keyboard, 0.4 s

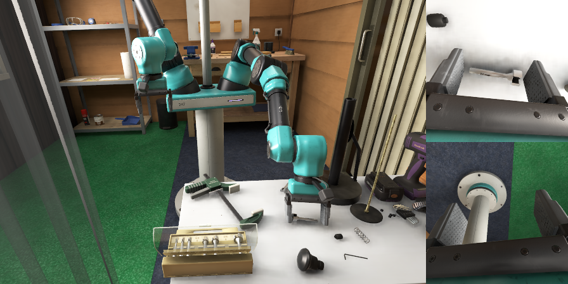R -210 234 810, 0 100 0, -99 0 -16, 94. L 244 474 510, -5 93 -36, -99 0 13, 84. Camera 496, -1 42 91, 100 3 0

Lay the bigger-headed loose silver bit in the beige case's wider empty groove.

L> f1
